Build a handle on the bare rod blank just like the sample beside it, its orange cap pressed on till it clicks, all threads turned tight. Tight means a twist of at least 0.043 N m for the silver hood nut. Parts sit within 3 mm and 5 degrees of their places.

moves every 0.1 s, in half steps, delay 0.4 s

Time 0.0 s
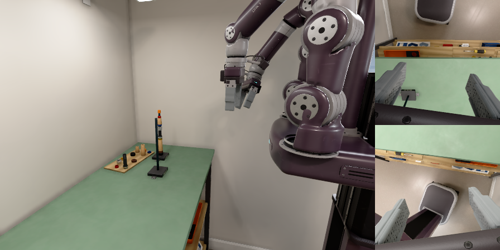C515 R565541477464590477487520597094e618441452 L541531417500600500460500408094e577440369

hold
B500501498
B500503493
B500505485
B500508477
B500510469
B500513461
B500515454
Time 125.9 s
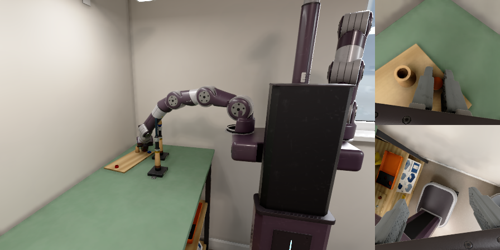C515 R665559500470590531593520532094e651461442 L429623552479574564595500531017e489534495

L487512454500464500500
L487518454499464501500
L488518455499464501500
L492514462499470501500
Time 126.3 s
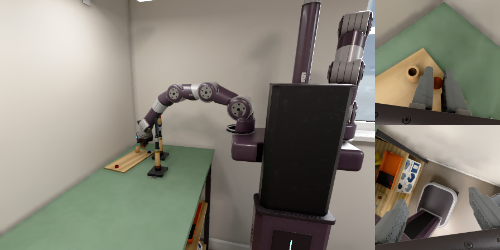C515 R665559500470590531593520532094e651461442 L428615549472573562591500541017e490524494

L494510472500478500500
L498510484
L500512494
L501514499
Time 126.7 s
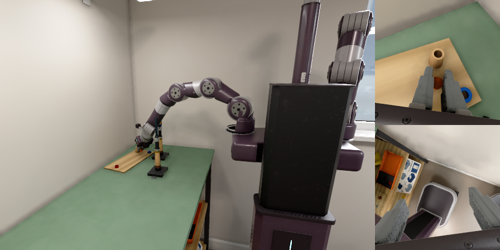C515 R665559500470590531593520532094e651461442 L424618539457573553578500563017e493524492

L501512499
L503506500499498501500
hold
L503500500500500500500
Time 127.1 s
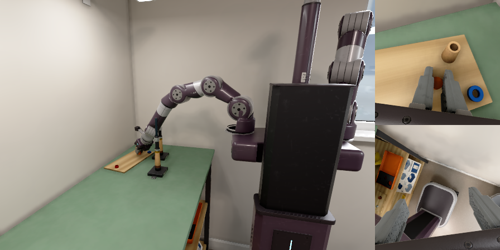C515 R665559500470590531593520532094e651461442 L424621535452573548571500570017e494526491

hold
hold
L503498500500500500518
hold
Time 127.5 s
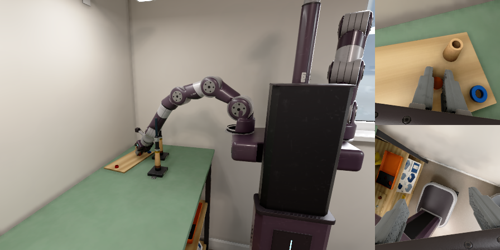C515 R665559500470590531593520532094e651461442 L423623535451573548570501571017e494528492

hold
hold
hold
hold
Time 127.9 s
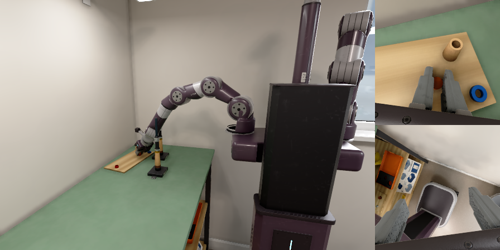C515 R665559500470590531593520532094e651461442 L424623535452573548571500571025e494528491

L503468500500502500508
L504440501500504500500
L510440507497514500500
L517460514496526499500
L520478517496534499500
L522490518496536496500
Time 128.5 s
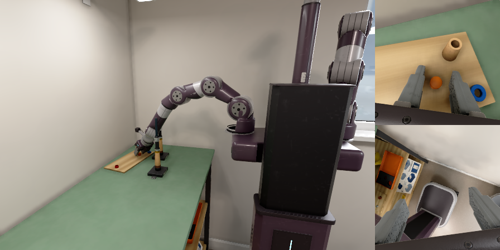C515 R665559500470590531593520532094e651461442 L424621535452573548571500570043e494526491

L524498518496538496500
L526500517494538497500
L526498517496538499500
L527498518497540497500
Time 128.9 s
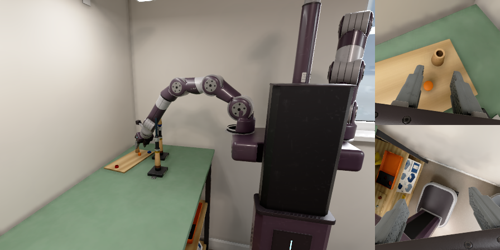C515 R665559500470590531593520532094e651461442 L426612538460574553581502558043e493517491

L524498518497538497500
L523500517496538499500
L523498517496538499500
L524498515496536499500
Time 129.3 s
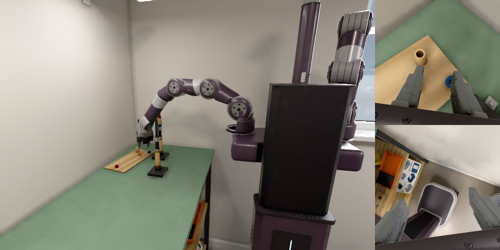C515 R665559500470590531593520532094e651461442 L431612542477577559594502534043e490518491

L520498511496530499500
L514498508497522497500
L510498504499512499500
L504498501
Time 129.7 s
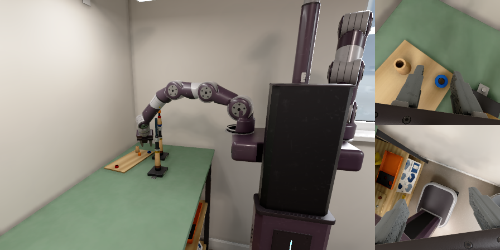C515 R665559500470590531593520532094e651461442 L436612546495580560600501506043e489522492

hold
hold
L503516500
L501532501
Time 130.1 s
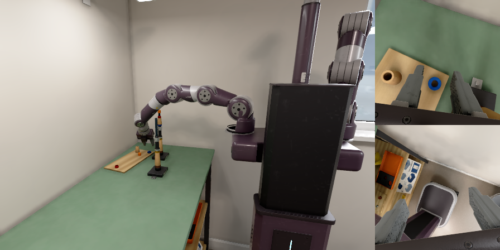C515 R665559500470590531593520532094e651461442 L439612548506581558599500489043e488525494

L501542501
L503540500
L503532500
L501520499
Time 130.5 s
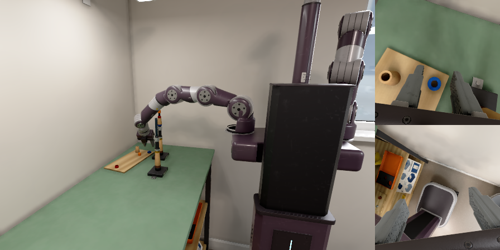C515 R665559500470590531593520532094e651461442 L439615548506581558599500489043e488527494

L501508499
hold
hold
L501496499500500500472
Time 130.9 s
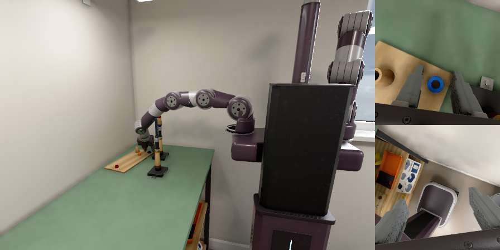C515 R665559500470590531593520532094e651461442 L439623548506581558599500489043e487534494

hold
hold
hold
hold
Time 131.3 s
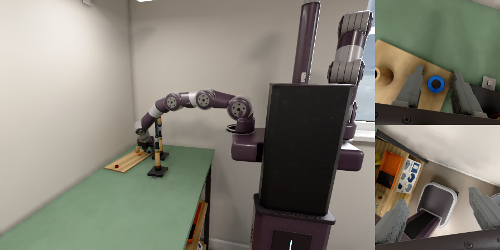C515 R665559500470590531593520532094e651461442 L439623548506581558599500489042e487535494

hold
L500470500
L499442496500496500500
L493420479500492500500
L488412461500490500500
L485408444500488500500
L486410437499484499500
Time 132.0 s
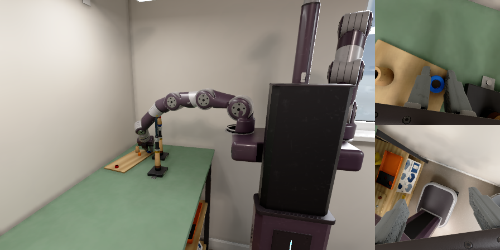C515 R665559500470590531593520532094e651461442 L439621548506581558599500489024e487533494

L492412436500480497500
L499412438500480497500
L507410438500480500500
L516410438499480499500
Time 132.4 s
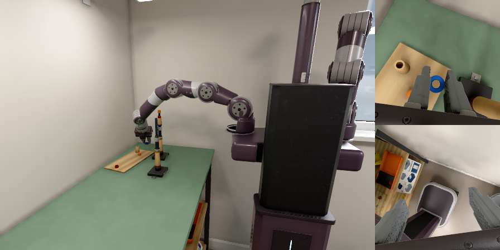C515 R665559500470590531593520532094e651461442 L436604541501581559600501497024e489517489

L522412437499478499500
L529414439499478499500
L536416440499478499500
L541418440499478499500
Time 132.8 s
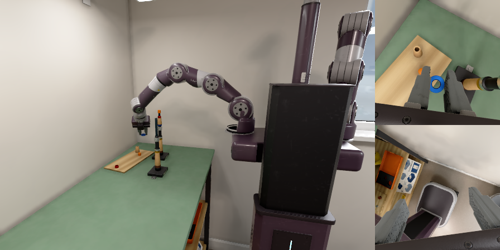C515 R665559500470590531593520532094e651461442 L435586527492580559599501512024e494499481

L549422438499476499500
L553426437499476499500
L558434437499474499500
L563440435500472497500
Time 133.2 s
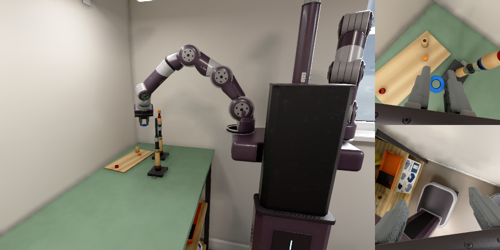C515 R665559500470590531593520532094e651461442 L440568514483581557596501528024e507482473

L567450431500470497500
L567462425499468499500
L565484421499466499500
L558504423499466499500
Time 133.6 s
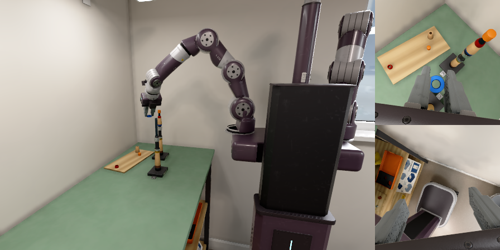C515 R665559500470590531593520532094e651461442 L451553501473581553589501545024e525468467

L544518434499472499500
L528522451497480497500
L514516474497488497500
L504508490
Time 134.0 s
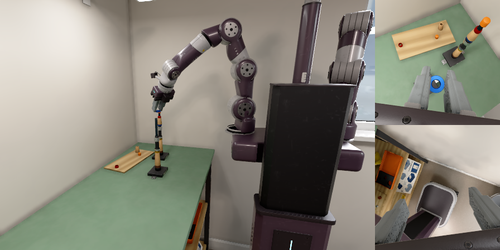C515 R665559500470590531593520532094e651461442 L465545486461580545576501565024e545461463

hold
hold
L487500513
L474502524
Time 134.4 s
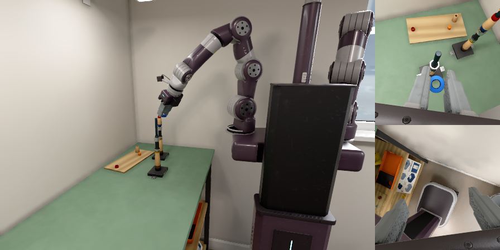C515 R665559500470590531593520532094e651461442 L471549475455581538566500576024e552461463

L464504532
L465506533501500501500
L467506532
L471506527
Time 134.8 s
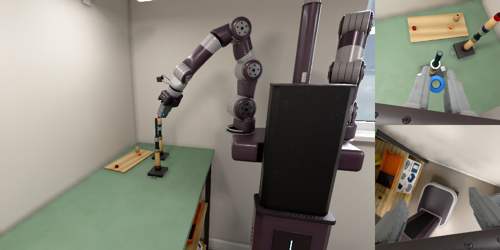C515 R665559500470590531593520532094e651461442 L470549476455581538565500576024e551461463

L482510519
L493512507
L501512501
L503510500
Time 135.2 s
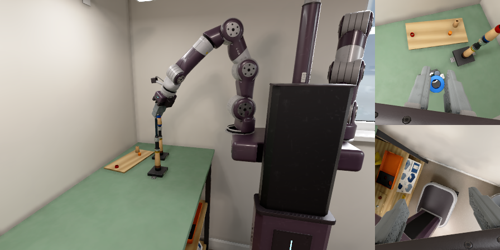C515 R665559500470590531593520532094e651461442 L463551483456581538565500576024e544462463

hold
L499502501
hold
hold
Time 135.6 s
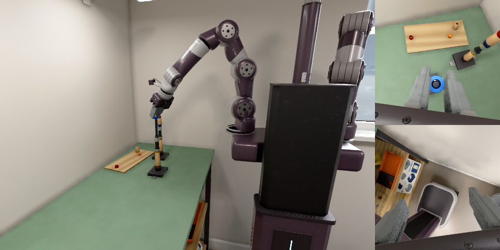C515 R665559500470590531593520532094e651461442 L460553485455581538565500576024e540463464

hold
hold
L501524501e482504502
L501552501e465514502
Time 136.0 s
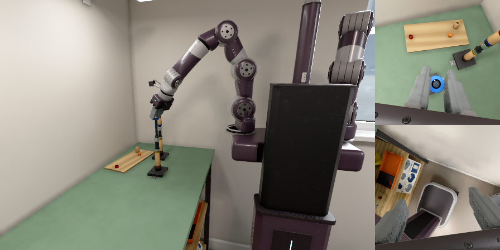C515 R665559500470590531593520532094e651461442 L460554485455581538565500576024e539463464

L501574501e452524498
Re499502499 L503576500e456534499
L503558500
L503536500
L503520500
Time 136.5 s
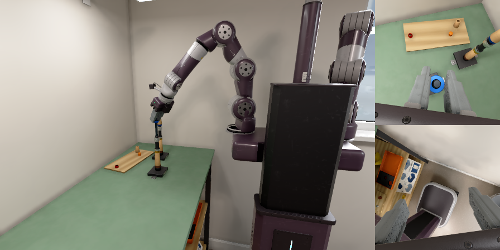C515 R666559500470590531593520532094e651461442 L460559485455581538565500576024e536464464

L503514500
L503512500
L503512500
L503508500
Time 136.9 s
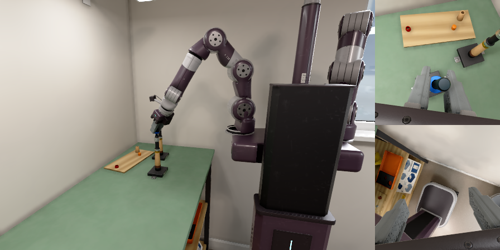C515 R665559500470590531593520532094e651461442 L460572485455581538565500576024e528470464

hold
hold
hold
L503502500499500499520
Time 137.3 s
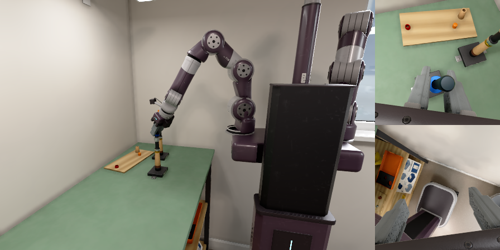C515 R665559500470590531593520532094e651461442 L460575485455581538565500576024e527472464

L503500500
L500496500
hold
hold
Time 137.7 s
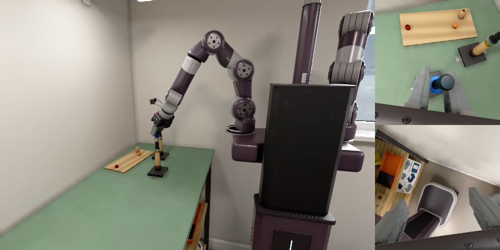C515 R665559500470590531593520532094e651461442 L460575485455580538565501576027e527472464

hold
L501498501
hold
hold
hold
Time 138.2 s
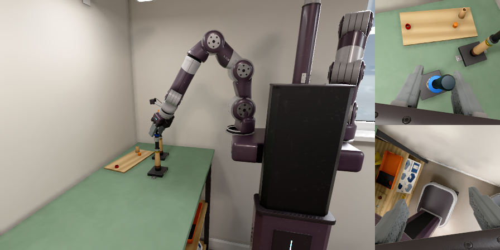C515 R665559500470590531593520532094e651461442 L460575484455581538565501576044e527472464

L522496483
L539490468
L531470477501502501500
L507452498501504501500
L475444532
L449444556501504501500
L435450568503506503500
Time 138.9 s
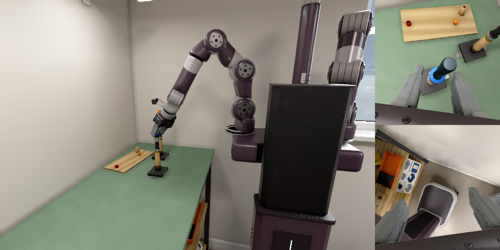C515 R665559500470590531593520532094e651461442 L464574481455581538565501576044e530471462

L432458573503506503500
L435476576504508504500
L438498582504508504500
L446528579506510506500
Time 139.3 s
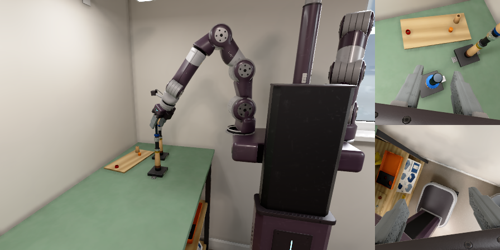C515 R665559500470590531593520532094e651461442 L460563486455580540567501574044e533466464

L454554573506510506500
L464570566506508506500
L468576561504506504500
L470578560504506504500
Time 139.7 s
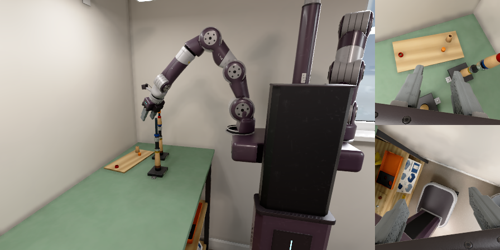C515 R665559500470590531593520532094e651461442 L446559502456579544571500571044e524469470

L470578560504506504500
L467576560503504506500
L464574563503504506500
L461570566504504504500
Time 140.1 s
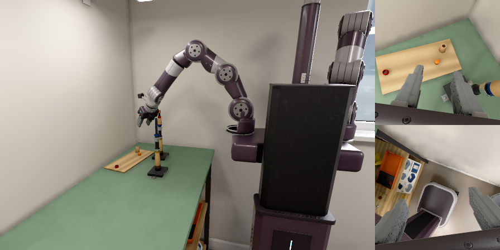C515 R665559500470590531593520532094e651461442 L437573516458577548575500566044e511481477

L459566566503504503500
L457560564503504503500
L459552563
L464540551501502504500
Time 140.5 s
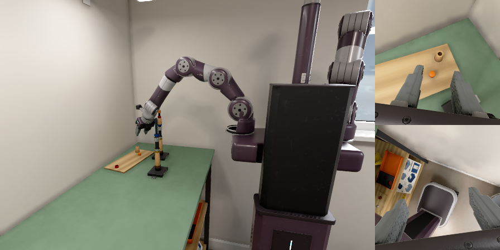C515 R665559500470590531593520532094e651461442 L430590530458575552578500563044e500497485

L472528540
L485512521
L496502507
hold
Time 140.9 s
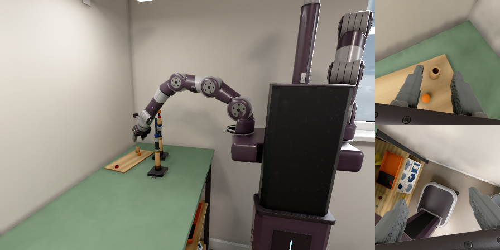C515 R665559500470590531593520532094e651461442 L421603543460574554580500560044e492514493

L501498499501500501500
hold
hold
L500512497
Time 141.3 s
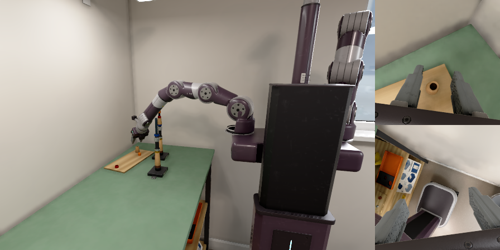C515 R665559500470590531593520532094e651461442 L417607549459573554580501560044e491521496

L500528497
L501542499
L501544499
L501542499
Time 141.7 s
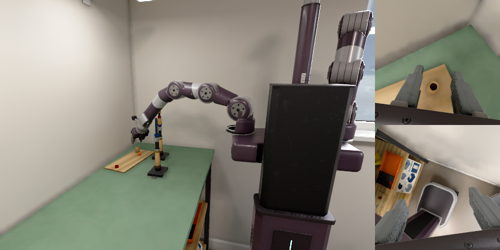C515 R665559500470590531593520532094e651461442 L417608549459573555580501560044e491521496

L501534499
L504526499
L504518499
hold
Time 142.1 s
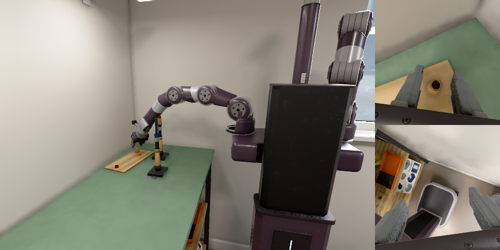C515 R665559500470590531593520532094e651461442 L417616549459573555580501560044e489528497

L501500499
hold
hold
hold
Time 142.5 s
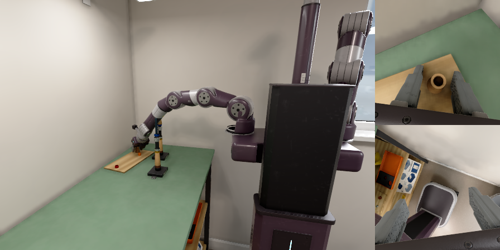C515 R665559500470590531593520532094e651461442 L417622549459573555580501560044e489534497

L503498500500500500472
hold
hold
L501498499
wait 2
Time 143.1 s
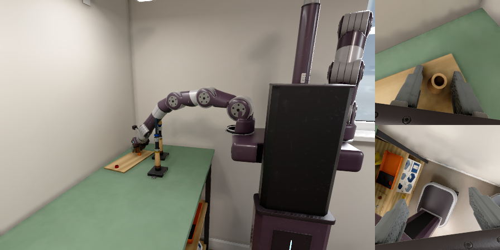C515 R665559500470590531593520532094e651461442 L417622549459573555580501560043e489534497

hold
hold
hold
hold
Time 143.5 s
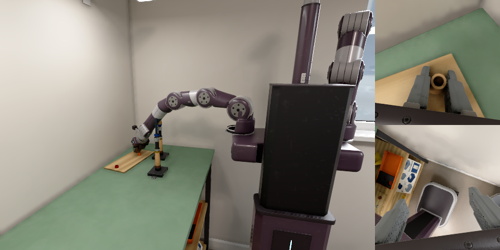C515 R665559500470590531593520532094e651461442 L417622549459573555580501560025e489534497

L503468497
L504438493
L517416477500498500500
L532410461
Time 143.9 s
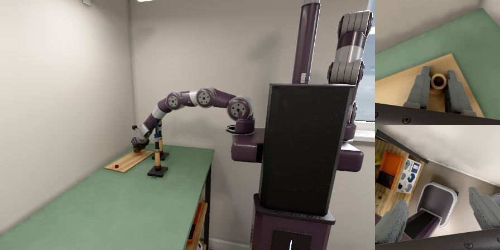C515 R665559500470590531593520532094e651461442 L417622549459573555580501560025e489534497

L542408448500498500500
L546414441500498497500
L549416438500496497500
L550416440
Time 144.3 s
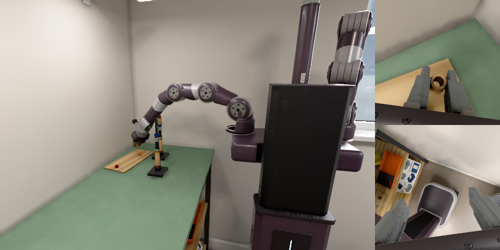C515 R665559500470590531593520532094e651461442 L419610546457572554579501561025e490524495

L553418443499498499500
L553418443499496499500
L554420444500496497500
L556418443500496497500
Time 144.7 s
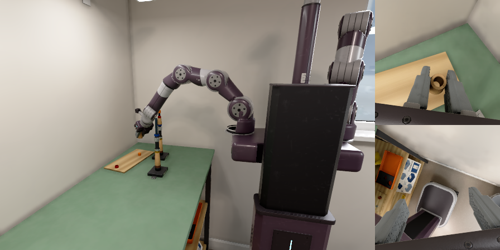C515 R665559500470590531593520532094e651461442 L428591534456572554578501563025e498503488

L557422444499496499500
L558422442499496499500
L560426441499496499500
L563428438500494497500
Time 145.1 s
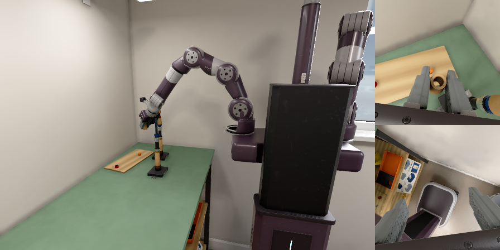C515 R665559500470590531593520532094e651461442 L438574522455572552576501565025e510485480

L564432437500494497500
L565438432499494499500
L564448425499492499500
L561462417499492499500e579474482
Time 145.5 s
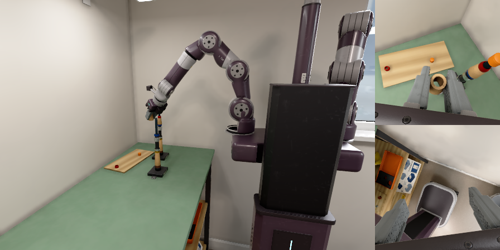C515 R665559500470590531593520532094e651461442 L450558510453572551574501568025e526471472

L552486409500492497500e555482486
Re499502499 L541508406499490496500e528488488
L527522420497492497500
L515526442499494499500
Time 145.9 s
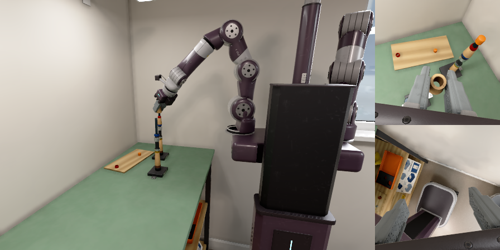C515 R665559500470590531593520532094e651461442 L464546495450572548570501571025e545463465

L507516467
L503506489
hold
hold
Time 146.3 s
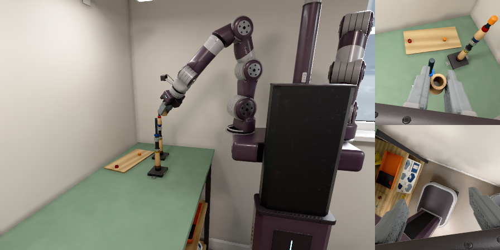C515 R665559500470590531593520532094e651461442 L472547477448572545566500575025e553460463

hold
hold
hold
L499500501
